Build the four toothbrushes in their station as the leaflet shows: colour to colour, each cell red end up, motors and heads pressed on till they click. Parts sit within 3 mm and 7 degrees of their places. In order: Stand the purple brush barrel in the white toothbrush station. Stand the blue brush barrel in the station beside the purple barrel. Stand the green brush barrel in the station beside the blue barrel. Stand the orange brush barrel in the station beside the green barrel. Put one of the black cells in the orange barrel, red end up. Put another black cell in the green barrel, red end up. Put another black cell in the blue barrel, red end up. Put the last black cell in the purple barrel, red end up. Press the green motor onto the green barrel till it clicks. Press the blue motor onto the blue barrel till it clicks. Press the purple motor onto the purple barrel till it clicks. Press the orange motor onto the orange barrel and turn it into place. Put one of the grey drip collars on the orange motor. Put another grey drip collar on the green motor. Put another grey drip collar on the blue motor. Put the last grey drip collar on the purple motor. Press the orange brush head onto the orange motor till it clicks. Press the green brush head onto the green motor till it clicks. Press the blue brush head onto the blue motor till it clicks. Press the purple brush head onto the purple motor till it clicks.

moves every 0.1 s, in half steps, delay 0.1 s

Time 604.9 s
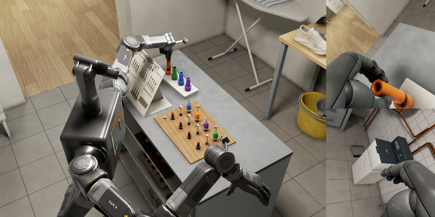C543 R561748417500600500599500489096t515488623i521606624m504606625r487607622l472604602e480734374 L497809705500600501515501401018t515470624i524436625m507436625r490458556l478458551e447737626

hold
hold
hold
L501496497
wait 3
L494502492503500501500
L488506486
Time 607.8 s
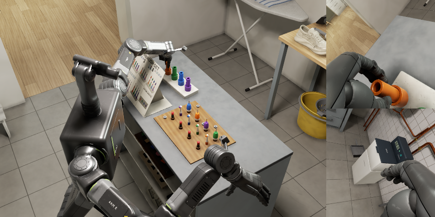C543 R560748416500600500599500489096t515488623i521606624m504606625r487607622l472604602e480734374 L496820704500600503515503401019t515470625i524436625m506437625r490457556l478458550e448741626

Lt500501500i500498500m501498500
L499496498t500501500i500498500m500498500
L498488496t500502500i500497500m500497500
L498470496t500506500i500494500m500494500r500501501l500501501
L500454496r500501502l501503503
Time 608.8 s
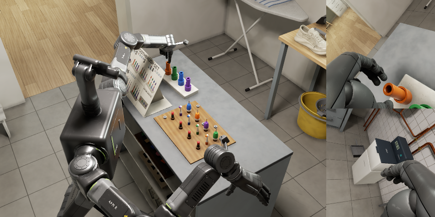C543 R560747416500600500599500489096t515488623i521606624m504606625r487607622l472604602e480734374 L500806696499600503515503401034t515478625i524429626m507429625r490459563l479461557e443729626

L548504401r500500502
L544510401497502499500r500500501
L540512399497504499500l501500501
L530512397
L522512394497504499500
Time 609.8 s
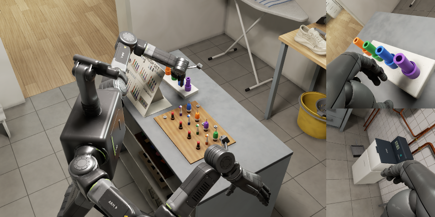C543 R561748416500600500599500489096t515488623i521606624m504606625r487607622l472604602e480734374 L514811645500600502510502401034t515478625i524429626m507429625r490460566l479461559e444731626

L473514395497504499500
L468514397
L465516401498502501500
L466520412
L471524425498502501500
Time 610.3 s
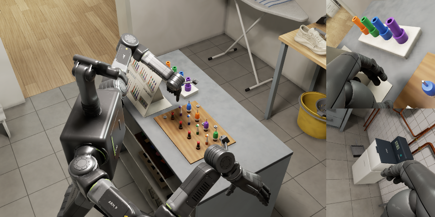C543 R560748416500600500599500489096t515488623i521606624m504606625r487607622l472604602e480734374 L506816615501600501507501400034t515478625i524429626m507429625r490460566l479461559e447737626

L478528444
L485528463
L492528480
L495526489
L498516496
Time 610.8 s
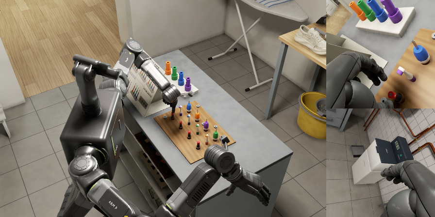C543 R561748416500600500599500489096t515488623i521606624m504606625r487607622l472604602e480734374 L502823604500600500507500400034t515478625i524429626m507429625r490460566l479461559e450744626

L499506498
hold
hold
L497510499t500496500i500504500m500503500
L496522500t500494500i500506500m500505500
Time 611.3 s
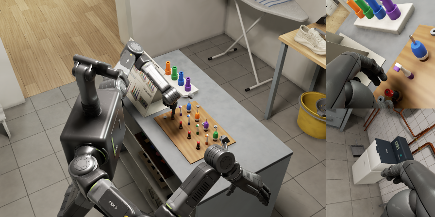C543 R560748416500600500599500489096t515488623i521606624m504606625r487607622l472604602e480734374 L502825604500600500507500400034t515478625i524429626m507429625r490460566l479461559e451745625

L497526499t500494500i499506500m500505500
L499520498t500494500i499506500m500505500
L499510498t500495500i500506500m500505500
Lt500495500i500506500m500505500
Lt500495500i500506500m500505500
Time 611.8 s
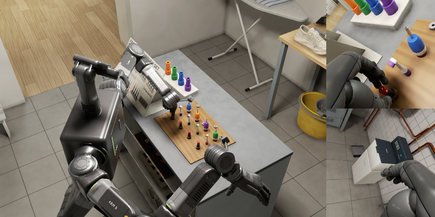C543 R561748416500600500599500489096t515488623i521606624m504606625r487607622l472604602e480734374 L502831604500600500507500400016t515469625i524438626m507437625r490460566l479461559e451748625

Lt500495500i500507500m500505500
Lt500495500i500507500m500505500
Lt500499500i500504500m500503500
Lt500494498i499503499m499502499
Lt501488495i499504497m499504497r500500497l500500498
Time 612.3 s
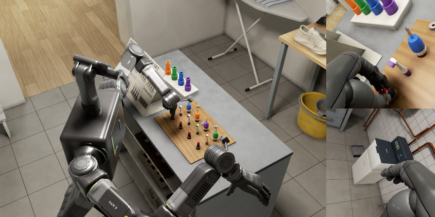C543 R560748416500600500599500489096t515488623i521606624m504606625r487607622l472604602e480734374 L502831604500600500507500400007t515466625i524445627m507442626r490460566l479461559e451748625

Lt501484494i498506497m499505497
L497496499t501486495m500506497r500500497l501500497
L497484499t501488496m500507497r500500497
L500470500l501499498
L506456515r500500497l500500498
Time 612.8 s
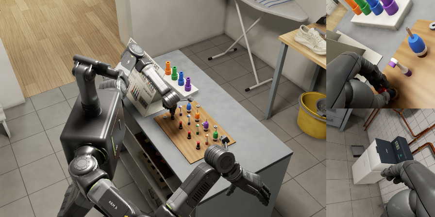C543 R561748416500600500599500489096t515488623i521606624m504606625r487607622l472604602e480734374 L502829604500600500507500400004t515463624i524445626m506441625r490460562l479461556e451746625

L512452532
L524454560r500500497l500500498
L530460581
L533460595
L533460600r500499498l500499498
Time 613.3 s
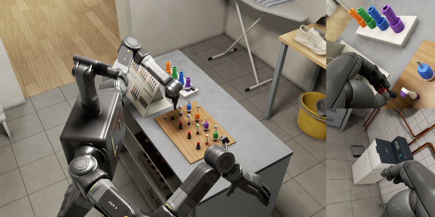C543 R560748416500600500599500489096t515488623i521606624m504606625r487607622l472604602e480734374 L507818619500600500507500400004t515463624i523445626m506441625r490460559l479460553e446734626

L529460600
L527458601
L522458601m500508497r500499499l500499499
L517458604
L510458603e491494500
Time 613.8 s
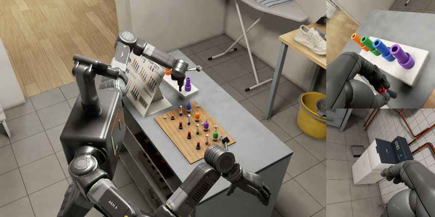C543 R561748417500600500599500489096t515488623i521606624m504606625r487607622l472604602e480734374 L514809643500600500507500400004t515463624i523445626m506441625r490459557l478459551e444729626

L500458601i499507497r499499499e489500501
L484458600e488488499
L469460597e483478497
L456462594
L450466595
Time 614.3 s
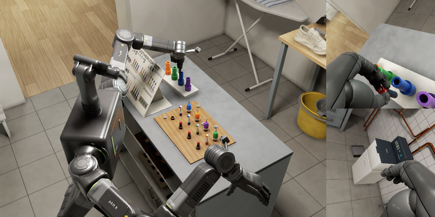C543 R561748417500600500599500489096t515488623i521606624m504606625r487607622l472604602e480734374 L513799671500600500507500400004t515463624i524446625m506441626r490458556l478458551e441726626

L447472594
L449480594
L455494584
L463508568
L474520545
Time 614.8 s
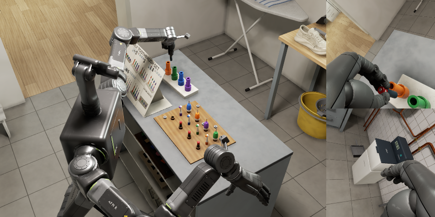C543 R560747417500600500599500489096t515488623i521606624m504606625r487607622l472604602e480734374 L499794698500600500507500400004t515463624i524446625m506441626r490458556l478458551e439726626

L484528526
L492528511
L496522502
L499512498
hold
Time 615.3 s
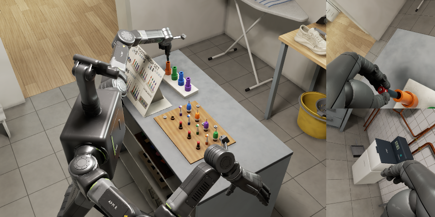C543 R560748416500600500599500489096t515488623i521606624m504606625r487607622l472604602e480734374 L496801703500600500507500400004t515463624i524446625m506441626r490458556l478458551e442729626

L498498496
hold
hold
L502502499504500507500t502488496i498505498m499508495r500499500
L505508497509500513500
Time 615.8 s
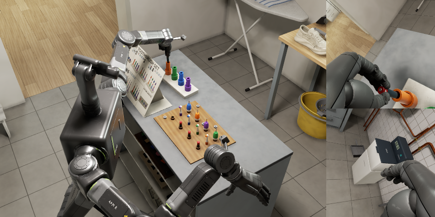C543 R560748416500600500599500489096t515488623i521606624m504606625r487607622l472604602e480734374 L496801703500600501507501400004t515463624i524446625m506441626r490458556l478458551e442729626

L505510497
L501506497502500504500
L499512498
L499524498
L499530498
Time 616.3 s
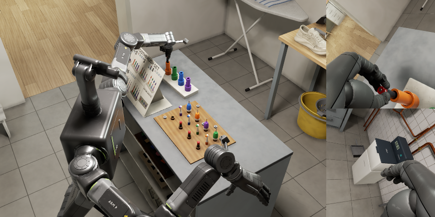C543 R560748416500600500599500489096t515488623i521606624m504606625r487607622l472604602e480734374 L497805703494600504507505400004t516463624i523446625m506442624r490457556l478458551e444733626

L498536496
L499532498t499488496i500502500m500507498
L499528498
Lt496491497i500502499
Lt499495499i499503499m500501501
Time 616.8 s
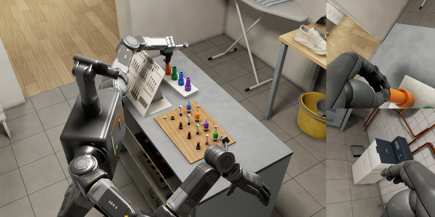C543 R561748417500600500599500489096t515488623i521606624m504606625r487607622l472604602e480734374 L497811704494600504507504400000t518458623i523448625m506446623r490457556l478458551e446736626

Lt499493498
Lt499492497i499504499m500502500
Lt498495498i499503499m500501500 E500498
Lt498499499i500502499m501500500r500501501l501500501 E502481
Lr500501502l501501502 E504452
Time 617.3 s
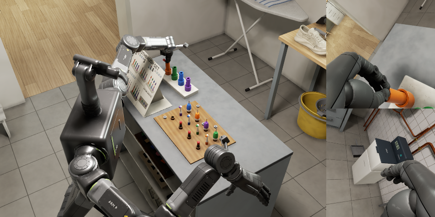C543 R561748416500600500599500489096t515488623i521606624m504606625r487607622l472604602e480734374 L497811703494600504507504400000t518458623i523448625m506445624r490457556l478458551e446736626

Lr500501503l501501503 E506420
E508398
E508396
Lt499496499 E507413
Lt499495498i499502499m499502499 E504446
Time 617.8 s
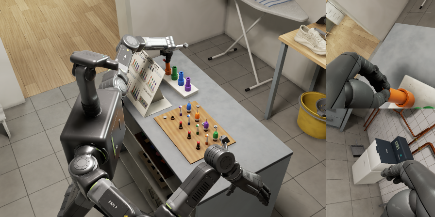C543 R561748416500600500599500489096t515488623i521606624m504606625r487607622l472604602e480734374 L497812703494600504507504400000t517459623i524448625m507444624r490458559l479459554e446736626

Lt499494498i499503499m499503499r500500499l500500499
Lt499493498r500500498
Lt499492497i499504498m500504498r500499498l500499498
Lr500499498
hold
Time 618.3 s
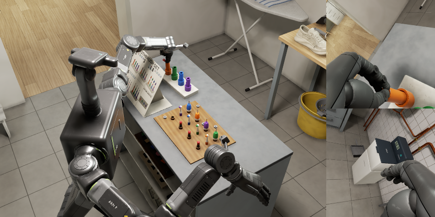C543 R561748416500600500599500489096t515488623i521606624m504606625r487607622l472604602e480734374 L497812703494600504507504400000t517458623i523448624m506444624r490458558l478459552e446736626

hold
L499500498500504504500r500500499l500500499
L501500497499510507500
L501500497499512512500
L501500497498514514500
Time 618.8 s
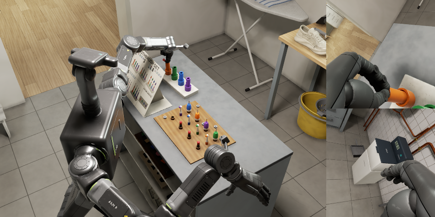C543 R560748416500600500599500489096t515488623i521606624m504606625r487607622l472604602e480734374 L497812703489599504501504400000t517458623i523448624m506444624r490457556l478458551e447737626

L503500497496518515500
L503500497496520515500i499504499
L503500497497520517500
L501500497497520517500
L501500497498518514500t499496498i500502499m500502499
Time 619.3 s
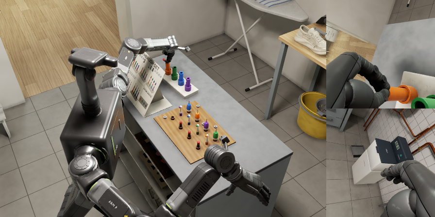C543 R561748416500600500599500489096t515488623i521606624m504606625r487607622l472604602e480734374 L498812703475597503483499401000t517458623i523448625m506445624r490457556l478458551e449741626

L501500497499514512500t499498500i500501500m500501500r500500501l501500501
L501500497500510509500r500501502l501501502
L499500498499508507500r500501503l501501503
hold
hold
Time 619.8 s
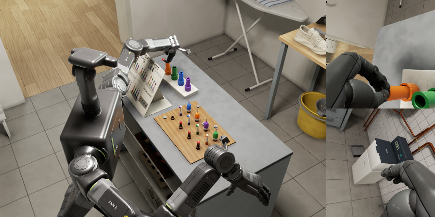C543 R560748416500600500599500489096t515488623i521606624m504606625r487607622l472604602e480734374 L498812703468595505475496403000t516458623i523448625m507445624r490458559l479460553e450742626

Lr500500501l500500501
hold
L498502496
hold
L497504497
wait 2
Lt499502501i500497500m500497500
hold
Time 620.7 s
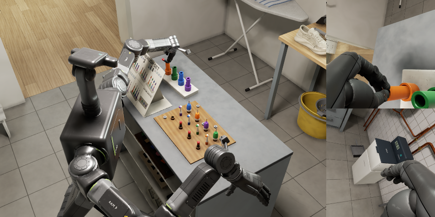C543 R561748416500600500599500489096t515488623i521606624m504606625r487607622l472604602e480734374 L498812703468595505475497403000t516459623i523448625m506445624r490458560l478460554e450742626

hold
L497502497i499497500
hold
hold
Li500497500
Li501497500
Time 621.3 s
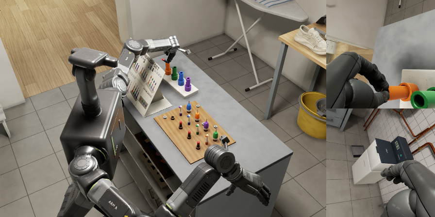C543 R561748416500600500599500489096t515488623i521606624m504606625r487607622l472604602e480734374 L498812703468595505475496403001t515461624i522446624m507442624r490458560l478460554e450742626

hold
Lm501501500
Li502497501m501502500
Li502496501m501503499
Lt499501500m500503499
